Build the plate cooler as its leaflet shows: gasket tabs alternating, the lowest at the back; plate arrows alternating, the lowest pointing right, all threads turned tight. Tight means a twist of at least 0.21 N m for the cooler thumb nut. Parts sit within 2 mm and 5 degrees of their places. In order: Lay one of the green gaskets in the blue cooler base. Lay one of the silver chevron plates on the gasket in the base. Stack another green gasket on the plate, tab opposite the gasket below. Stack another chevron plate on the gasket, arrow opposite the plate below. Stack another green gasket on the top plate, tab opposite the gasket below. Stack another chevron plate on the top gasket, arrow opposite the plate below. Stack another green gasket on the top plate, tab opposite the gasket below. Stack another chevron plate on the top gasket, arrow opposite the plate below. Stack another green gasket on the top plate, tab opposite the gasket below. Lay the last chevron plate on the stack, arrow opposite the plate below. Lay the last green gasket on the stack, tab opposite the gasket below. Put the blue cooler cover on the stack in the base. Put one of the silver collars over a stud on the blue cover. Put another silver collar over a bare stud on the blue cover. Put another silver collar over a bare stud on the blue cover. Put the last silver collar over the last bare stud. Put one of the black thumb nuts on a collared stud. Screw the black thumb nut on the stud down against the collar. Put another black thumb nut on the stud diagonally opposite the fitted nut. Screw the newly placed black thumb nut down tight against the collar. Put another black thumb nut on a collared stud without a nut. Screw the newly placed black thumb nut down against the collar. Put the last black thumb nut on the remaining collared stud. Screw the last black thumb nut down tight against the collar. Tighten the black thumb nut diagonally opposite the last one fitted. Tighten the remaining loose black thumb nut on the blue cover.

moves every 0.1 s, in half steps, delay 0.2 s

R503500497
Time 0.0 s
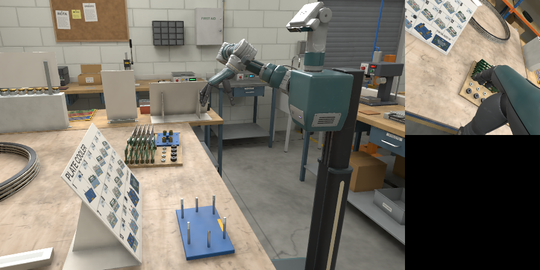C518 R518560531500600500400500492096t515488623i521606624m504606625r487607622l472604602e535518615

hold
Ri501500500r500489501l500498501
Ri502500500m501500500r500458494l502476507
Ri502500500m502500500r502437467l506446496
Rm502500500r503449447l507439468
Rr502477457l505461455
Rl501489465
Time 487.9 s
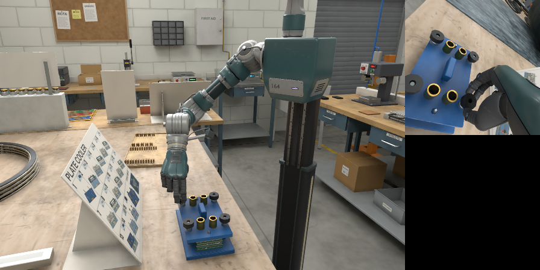C518 R487613443499600500489500401020t514531624i524567625m506565625r490540562l479540555e492575548

R507496499500576500500t499499500i500501500m500501500l500499501
R506496500500524500500t499499500i500501500
R503498500501468501500t500499500i500502500m500502500
R500498500501424501500t501498500i500502500m500502500
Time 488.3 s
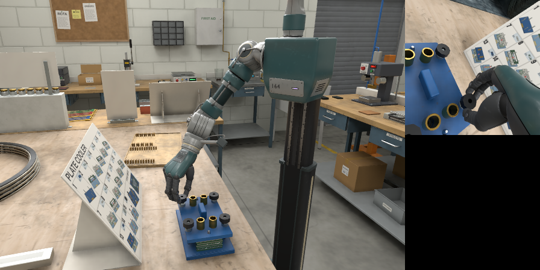C518 R487612443499600500430499429022t513529624i524568625m506566625r490540561l479539555e503584542

R500498497500404503500t500497500i500502500m500502500
R500498497499396501500t500498500i500502500m500502500
R500498497500394500500m500501499
R500498497500394500500t501499500i500499500r500500501l500500501
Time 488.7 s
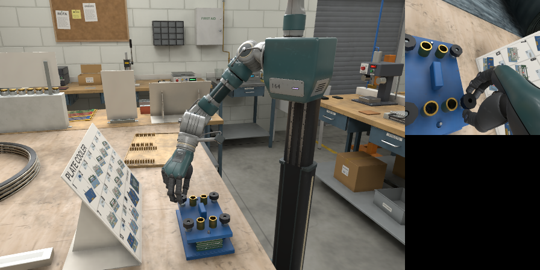C518 R487612443498600501465500406027t513527624i524571625m506569626r490540562l479539555e496578547

R500498497500394500500t502500501m500499500r500500504l500500504e470464459
R500498497497404500500t502503501i500495500m500496501
R503498497499418499500i500495500
R504500499499466499500t500504500i500494500m500495500
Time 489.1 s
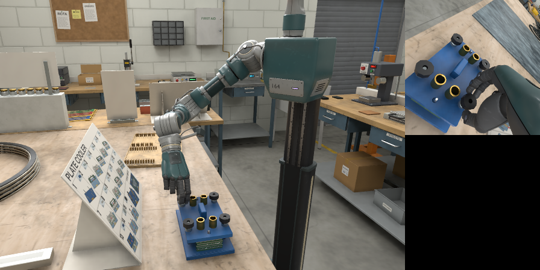C518 R486613443498600501539502408029t514526624i524571625m506569625r490540563l479539557e486568544

R504500502500522500500t500506498i499497499m500497499
R504498504500568500500t501516495i499494498m500494497r500501498l500500498
R504498504500590500500t503521493i498492497m499492496r500500497
R506498503499602499500i498490497m499490496l501500497e535544541
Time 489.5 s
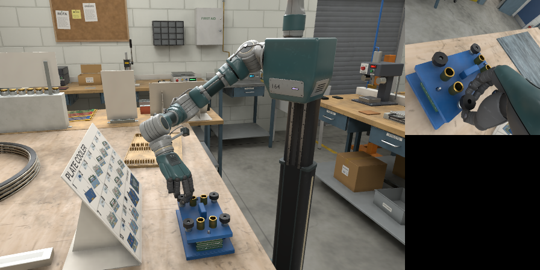C518 R486613443499600500561501421023t514528625i524567626m506565626r490540566l479539559e485567539

R507498502499608499500t504521493i498488497m499489496r500500497e556560522
R508498500499610499500t503522492i498487496m500488495r500500497l501501498
R508498500500610500500l500500498
R506498500500602500500t502512497i499494499m500494498r500500499l500500499
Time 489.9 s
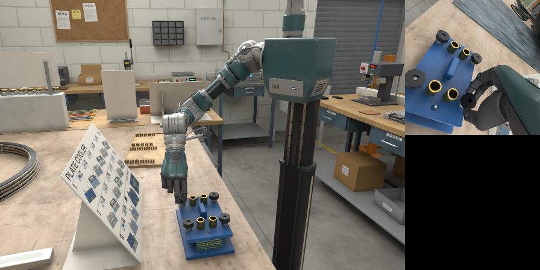C518 R486613443499600501497501400020t514531624i524568625m505565625r490540562l479539556e492575548

R506496500500586500500t501500500i500501500m499500500r500500502l500499501
Rt500499500m500501500r500500502
R504498499501490501500t500499500i500502500m500502500
R501498499501440501500t501499500i500502500m500502500
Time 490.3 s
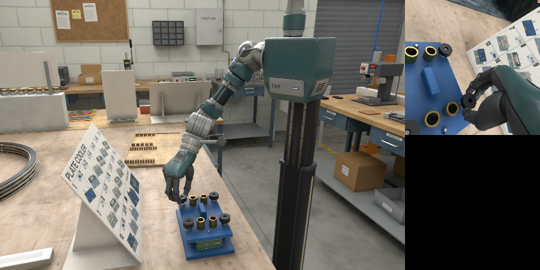C518 R487612443499600500433500426022t514530624i523568626m505566625r491540561l479539555e504585542

R499498499499410501500t501498500i500502500m500502500
R499498499499398501500i500501500
R499498499499396501500t500497500i500499500r500500501l500500501
R500498497500394500500r500500502
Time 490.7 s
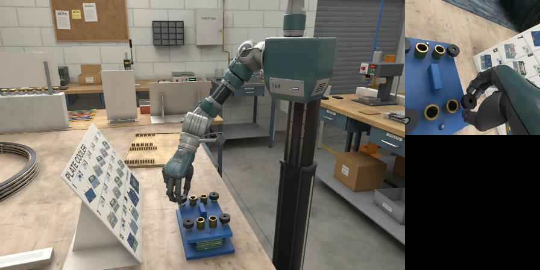C518 R487612443499600501459500409026t515528624i524571625m505568625r491540562l479539556e499581546

R500498497500394500500t500498500l500500502
R502498496499398501500t500504500i500496500m501496500r499500503l500500503
R503498497497412500500i500495500m501495500
R504498499499444499500i500499500m501495500
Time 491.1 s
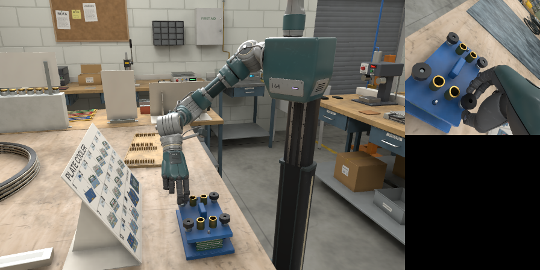C518 R486613443498600501532502405029t515525624i524570625m505569625r491540564l479539557e487570545

R504498502500500500500t501506499i500497499m500498499
R503498503500550500500t501515496i499492498m500494497r500500497l501500498
R504498504501582499500t502523492i499489496m499491495e515526551
R506498503500598497500t503523491i498488496m499489495l501501497e531542545
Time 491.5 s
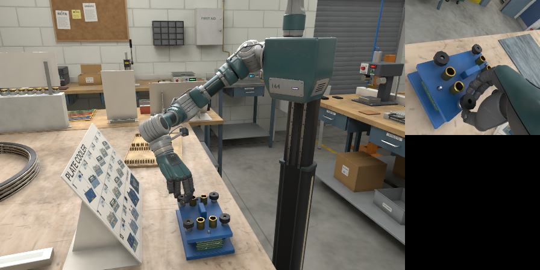C518 R486613443499600500564501423024t515527624i524568626m506565626r490540566l478539560e486567539

R506498500499606499500t504521492i498487496r500500497l501501497e553558530
R506496500500610500500t505522492i498486496m500487495
R506496500500610500500r500500497l500500498
R506496500500606500500t503516495i498490498m500491497
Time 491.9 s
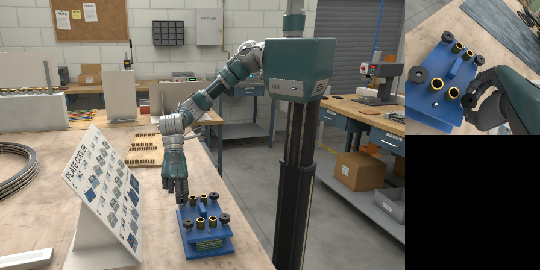C518 R487613443499600501505501400021t513531623i524568625m505565625r490540563l479540556e492575547

R506496500499594501500t501505499i499497500m500498500r500500501l500500501
R506496500499568501500t499500500i499501500m500501500
R503496500501512501500t500499500i500501500m500502500
R500498500501458501500t500498499i500502499m500502499
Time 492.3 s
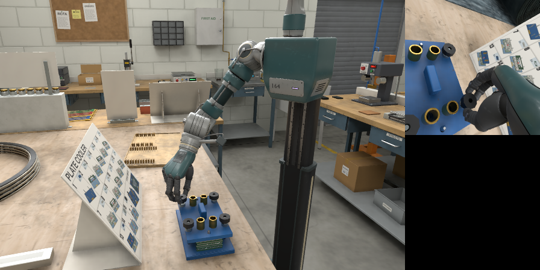C518 R487612443499600500437500422021t513530624i525568625m505565625r490540560l479540555e504585543

R499498499500422503500
R500498497499404501500t500499500
R500498497500394500500
R500498497500390500500t501498501i499499501m501501501r500500502l500500502e443446498
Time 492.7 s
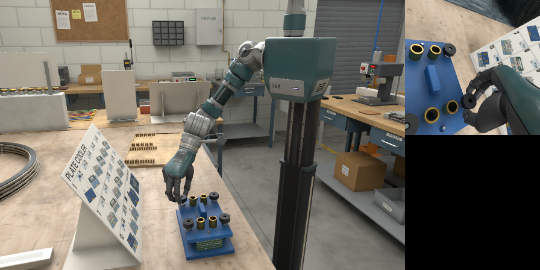C518 R487612443499600501451500413026t513528623i525570625m505568625r490540562l479540556e501583545

R500498497499392501500t501497501
R500498497499396501500t502501501m501499501r500500504l500499503
R501498499500408500500t501504500i500494500m500495500
R504498499499426499500t501505500m500495500
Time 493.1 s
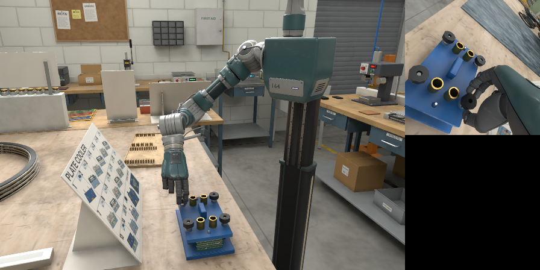C518 R486613443498600501525501403029t514526624i524570626m506569625r490540564l478540557e490572545

R504498499499456499500t501502499i500498499m500499499
Rt501509497i499495498m500497498r500501498l501500499
Rt502518494i498491497m500493497r500500497l501500497
R504498502t502523492i498487496m500490496r500500497
